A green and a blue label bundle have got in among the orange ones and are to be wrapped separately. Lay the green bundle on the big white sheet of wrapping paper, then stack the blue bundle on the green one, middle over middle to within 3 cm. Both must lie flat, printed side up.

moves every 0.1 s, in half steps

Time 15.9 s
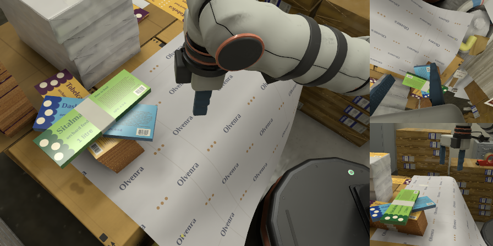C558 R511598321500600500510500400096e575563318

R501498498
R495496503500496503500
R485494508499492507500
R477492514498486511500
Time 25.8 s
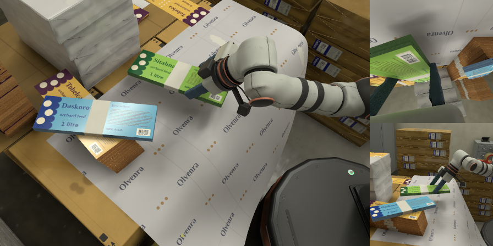C558 R509641361447582524458499409088e602614342

R499554510503534500500
R498552509503532500500
R498548506502526501500
R499544504500516500500
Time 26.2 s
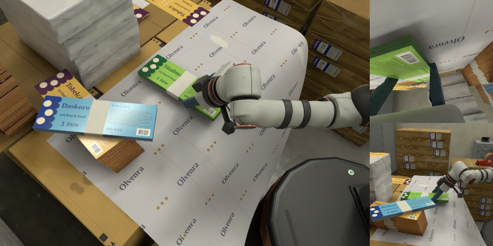C558 R508654363454582535439500421088e600614337

R500536503500510500500
R502524501
R504516498
R504510498
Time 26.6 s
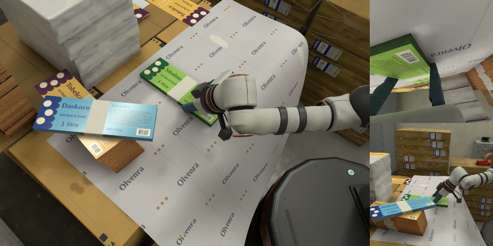C558 R508659363454581537437500422088e600614336

R501504498500500497500
hold
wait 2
R501502498500500497510
hold
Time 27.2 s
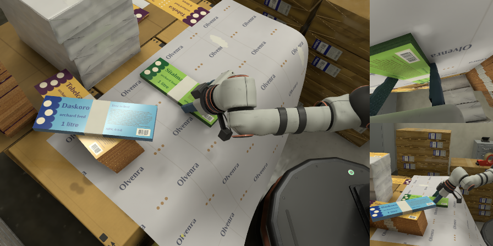C558 R508659363455581537437500423091e600614336

hold
hold
R500496500
R498488499
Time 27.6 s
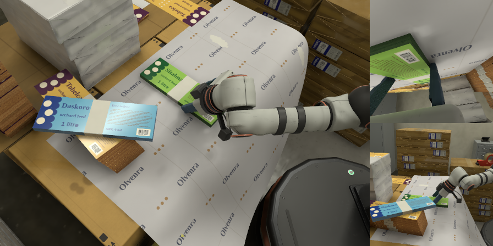C558 R508659363456582537437501423096e599614336

R498474496
R494456492500498500500
R489442488500494500500
R481430476500486500500
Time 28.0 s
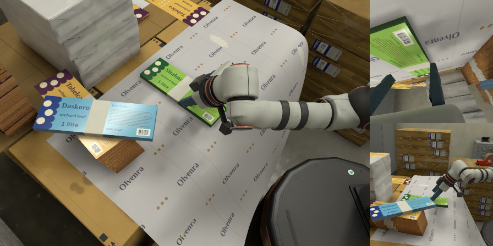C558 R506648361454582535440501420096e598613335

R470420464500478500500
R460422455500474500500
R452430448500472500500
R445444442500470500500
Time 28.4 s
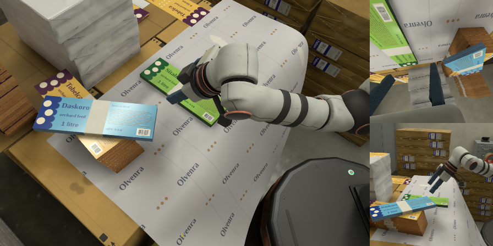C558 R497632350448582525457501410096e589610330

R437460435500468500500
R433476431500468500500
R431488430499468502500
R434494435499472502500
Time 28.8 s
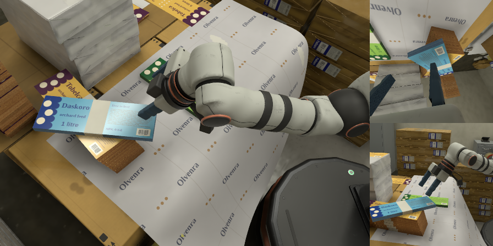C558 R482627335444582512480501402096e578602324

R441498443499476502500
R453500454499484502500
R467500468500490500500
R483498483500494500500
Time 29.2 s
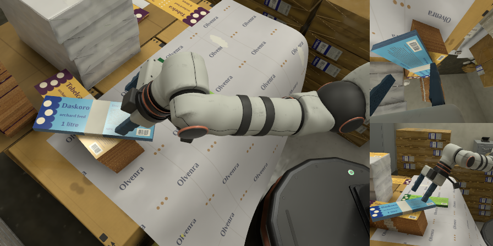C558 R472627327444583505492501400096e570595322

hold
hold
hold
R501500498
hold
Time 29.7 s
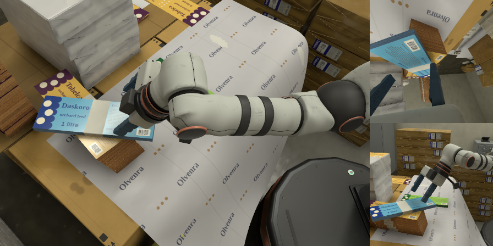C558 R472627326443582505492501400096e569594322

R498506499
R490522499
R483530501499500502500
R483528501
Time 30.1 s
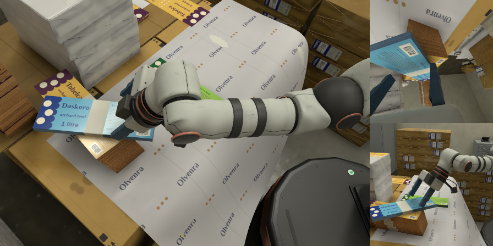C558 R469633326443582504493500400096e568593322

R489524501
R492520501
R494514500
R497506500
